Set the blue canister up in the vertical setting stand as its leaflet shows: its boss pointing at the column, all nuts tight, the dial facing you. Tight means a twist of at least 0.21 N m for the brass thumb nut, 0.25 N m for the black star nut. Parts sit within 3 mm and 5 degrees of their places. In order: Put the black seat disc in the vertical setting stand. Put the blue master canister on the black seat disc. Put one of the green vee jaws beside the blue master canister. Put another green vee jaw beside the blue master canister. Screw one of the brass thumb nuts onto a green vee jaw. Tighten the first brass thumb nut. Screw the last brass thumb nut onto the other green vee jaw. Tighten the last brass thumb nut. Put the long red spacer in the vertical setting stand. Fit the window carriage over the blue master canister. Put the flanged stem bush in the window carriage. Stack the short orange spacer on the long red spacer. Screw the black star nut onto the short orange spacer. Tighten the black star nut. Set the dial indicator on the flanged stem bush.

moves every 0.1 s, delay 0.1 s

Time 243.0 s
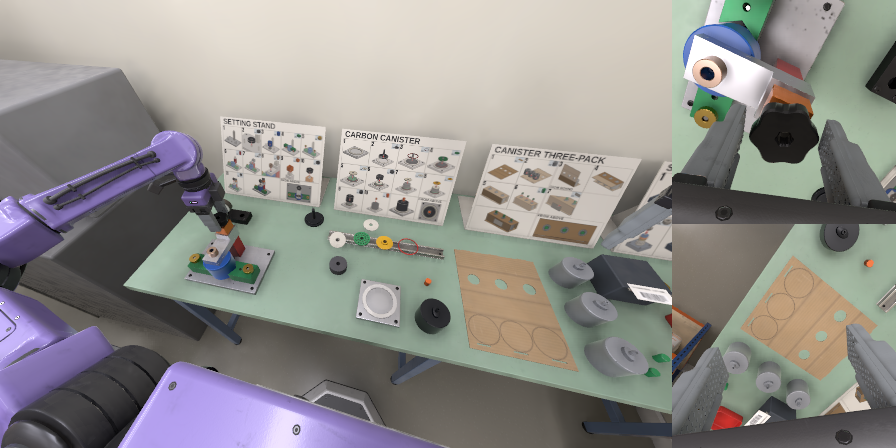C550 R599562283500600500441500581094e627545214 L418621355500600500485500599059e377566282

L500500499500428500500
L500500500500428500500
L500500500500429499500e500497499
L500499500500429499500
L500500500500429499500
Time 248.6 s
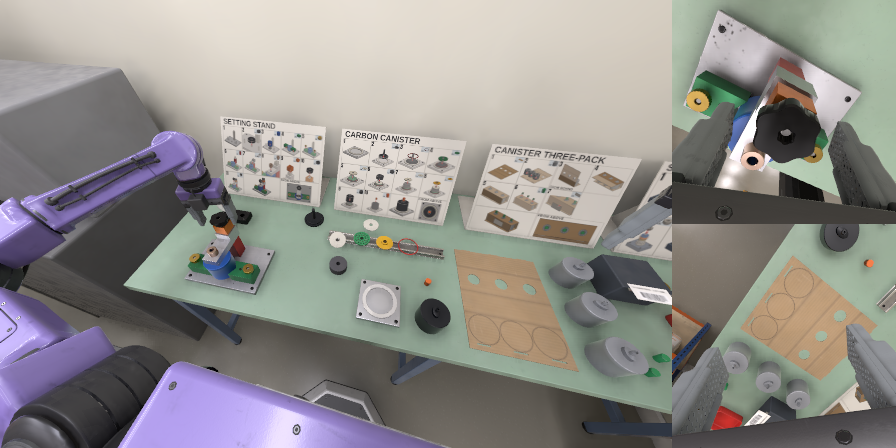C550 R599562283500600500441500581094e627545214 L418621355500600500599500511076e377567282

L501496501
L501489501
L498481503500495499500
L494476507500487499500e502496503
L489479514500476499500
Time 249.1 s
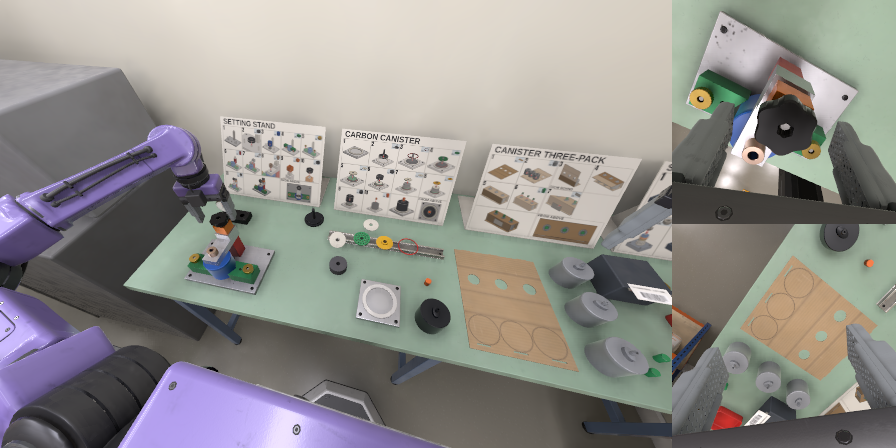C550 R599562283500600500441500581094e627545214 L417617356500600500599500513076e377566282

L484489520500466500500
L481498525500459500500
L480505527500455500500
L480508528500454500500
L481509528500454500500
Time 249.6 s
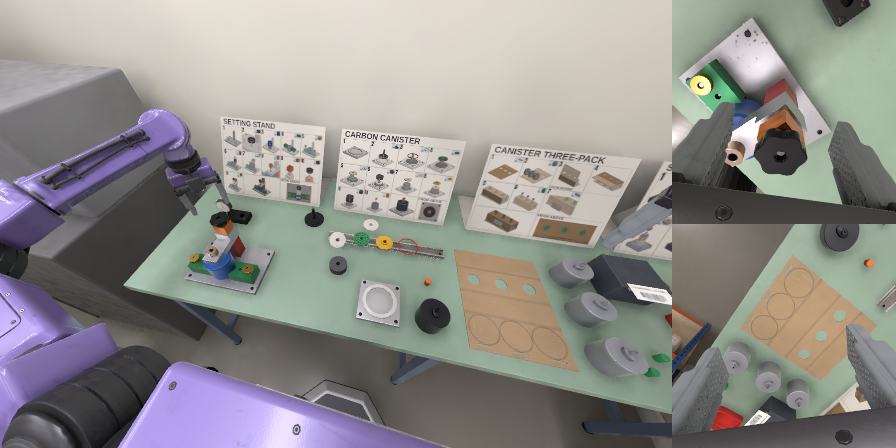C550 R599562283500600500441500581094e627545214 L411614364501600500581500559076e380563285

L487509527500454500500
L497509526500454500500
L508509524501454501500
L518509523501454501500e521489522
L524508522501454501500
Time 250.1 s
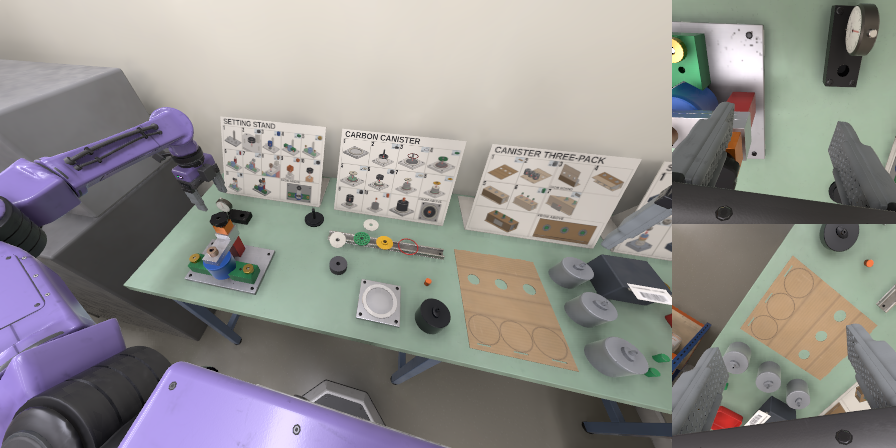C550 R599562283500600500441500581094e627545214 L409618375501600500529500596076e386557293

L526509522500454500500
L526512521500455500500
L526517520500457500500
L522521517500464500500
L515522512501475500500
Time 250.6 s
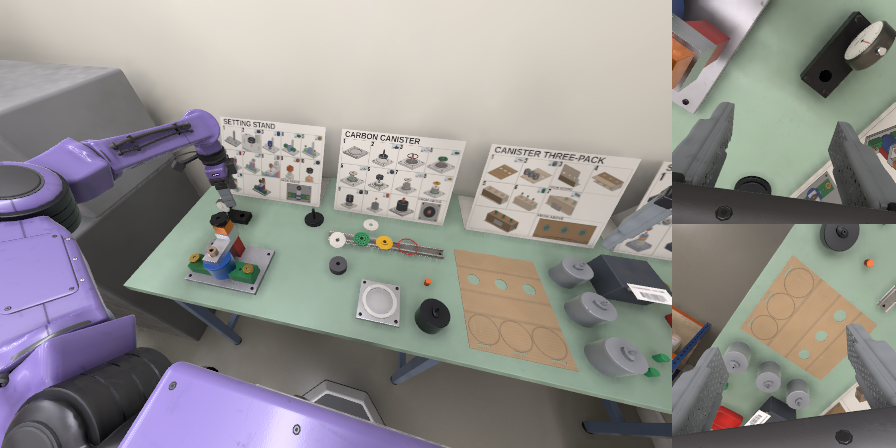C550 R599562283500600500441500581094e627545214 L419623383500600499468501595076e397553303

L508518507501486500500
L503512503
hold
hold
hold
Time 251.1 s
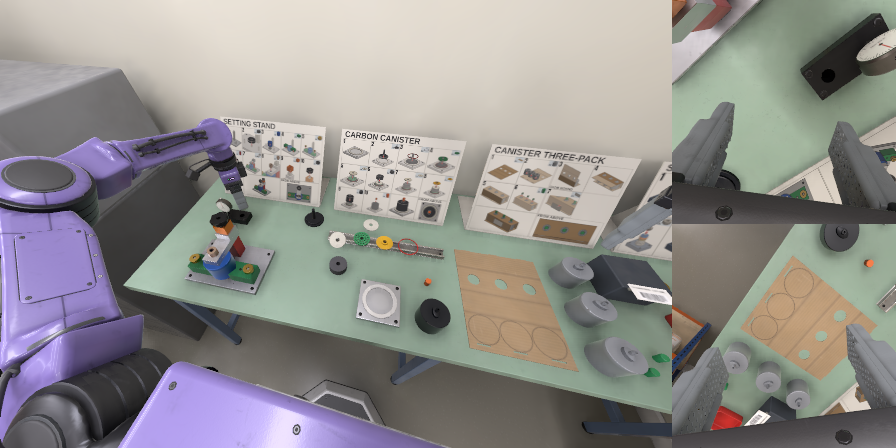C550 R599562283500600500441500581094e627545214 L422629386500600500452500588076e401554307

hold
B504500505
B515500519
L499500500 B528501538
R499501507 L499503504499499499500 B537502551
L498505505 B538502552
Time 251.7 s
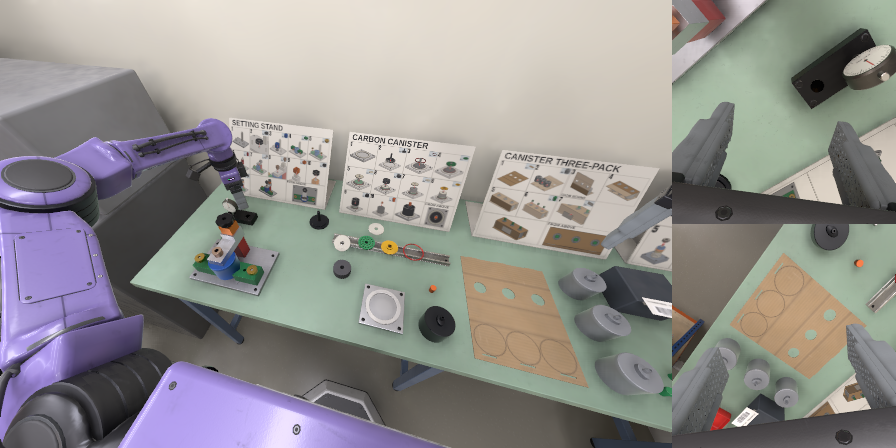C549 R599562284500600501441499581094e627546217 L422628387500600501452499588076e401554309

B531501541
B518501524
R500498490 L500495493
L502494493
hold
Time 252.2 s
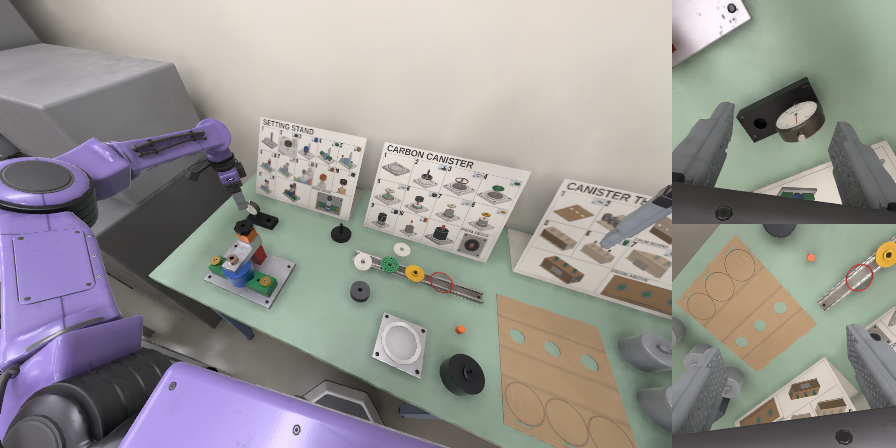C550 R599562283500600499441501581094e627545213 L421630385501600499451501587076e401554304

hold
hold
hold
hold
hold
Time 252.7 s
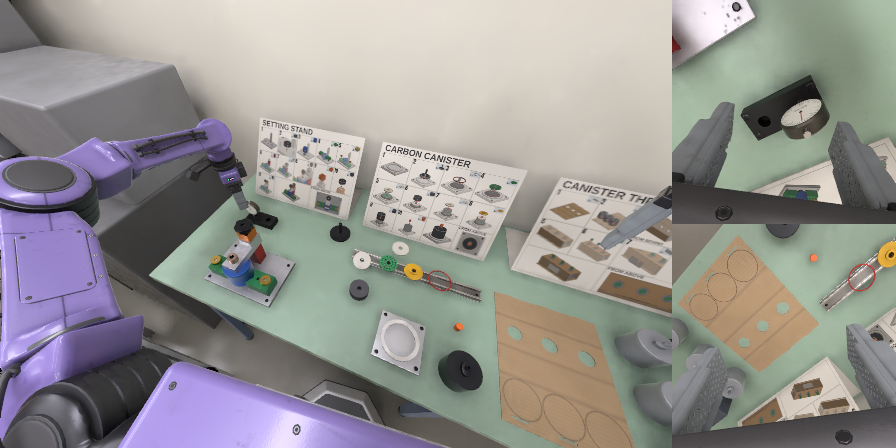C550 R599562283500600500441500581094e627545213 L422629385501600500451501587076e401554305

hold
R501500500
L500501501
hold
hold
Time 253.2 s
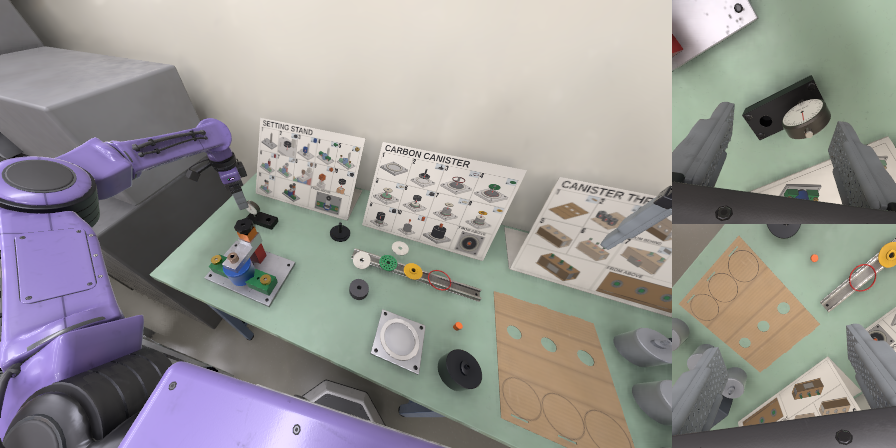C550 R599562283500600500441500581094e627545214 L422629386501600500451501587076e401554306

L500499501500496500500
L501499504500492500500
L502499509500483500500
L502499513500475500500
L502499516500468501500
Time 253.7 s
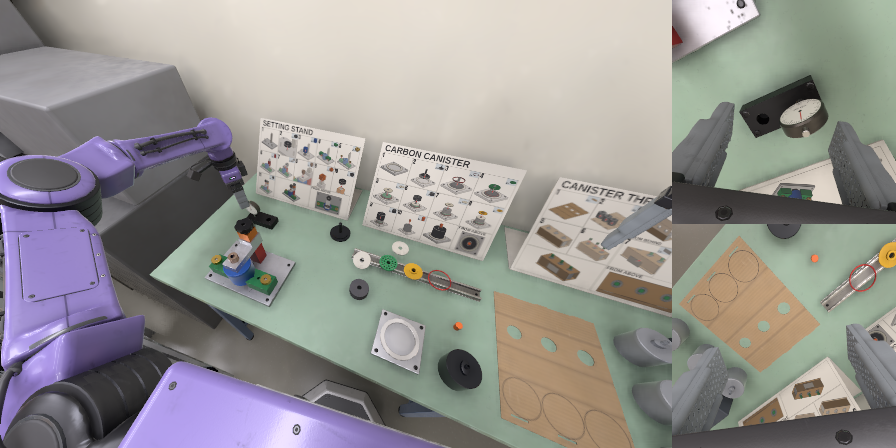C550 R599562283500600500441500581094e627545214 L422629387501600500445501583076e403554308

L503500518500463501500
L504504518500463501500
L504509517500466500500
L503514513500476500500
L501516507
